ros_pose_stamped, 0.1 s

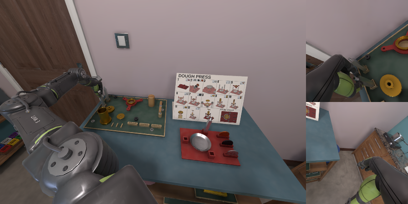R 422 -294 252, 0 0 -100, 100 0 0, 96, tips 15 -12 123, 21 106 124, 4 106 125, -13 107 122, -28 104 102. L 212 812 120, 0 0 -100, -73 -69 0, 3, tips 15 -33 124, 17 -58 125, 6 -44 64, -10 -41 57, -21 -40 52. Base. Head 51 38. Camera 75 69 575, 50 61 -62, 77 -63 0
right_pose: {position: {x: 0.4216, y: -0.2936, z: 0.2519}, orientation: {x: -0.707, y: -0.707, z: 0.000, w: 0.000}}
right_gripper: {position: 0.0960}
right_thumb: {thumb_x: 0.0150, thumb_y: -0.0120, thumb_z: 0.1231}
right_index: {index_x: 0.0211, index_y: 0.1056, index_z: 0.1242}
right_middle: {middle_x: 0.0040, middle_y: 0.1063, middle_z: 0.1253}
right_ring: {ring_x: -0.0125, ring_y: 0.1067, ring_z: 0.1216}
right_little: {little_x: -0.0281, little_y: 0.1044, little_z: 0.1022}
left_pose: {position: {x: 0.2120, y: 0.8115, z: 0.1197}, orientation: {x: -0.918, y: 0.397, z: 0.002, w: 0.000}}
left_gripper: {position: 0.0027}
left_thumb: {thumb_x: 0.0154, thumb_y: -0.0331, thumb_z: 0.1240}
left_index: {index_x: 0.0165, index_y: -0.0577, index_z: 0.1253}
left_middle: {middle_x: 0.0065, middle_y: -0.0438, middle_z: 0.0640}
left_ring: {ring_x: -0.0096, ring_y: -0.0410, ring_z: 0.0570}
left_little: {little_x: -0.0214, little_y: -0.0405, little_z: 0.0519}
base: {forward: 0.0000, left: 0.0000, turn_left: 0.000}
head: {pan: 0.886, tilt: 0.665}

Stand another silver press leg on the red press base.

right_pose: {position: {x: 0.4215, y: -0.2936, z: 0.2520}, orientation: {x: -0.707, y: -0.707, z: 0.000, w: 0.001}}
left_pose: {position: {x: 0.2121, y: 0.8113, z: 0.1231}, orientation: {x: -0.918, y: 0.397, z: 0.002, w: 0.000}}
left_gripper: {position: 0.0000}
left_thumb: {thumb_x: 0.0183, thumb_y: -0.0599, thumb_z: 0.1123}
left_index: {index_x: 0.0208, index_y: -0.0318, index_z: 0.1124}
left_middle: {middle_x: 0.0065, middle_y: -0.0442, middle_z: 0.0632}
left_ring: {ring_x: -0.0106, ring_y: -0.0419, ring_z: 0.0563}
left_little: {little_x: -0.0210, little_y: -0.0405, little_z: 0.0519}
base: {forward: -0.0002, left: 0.0001, turn_left: 0.000}
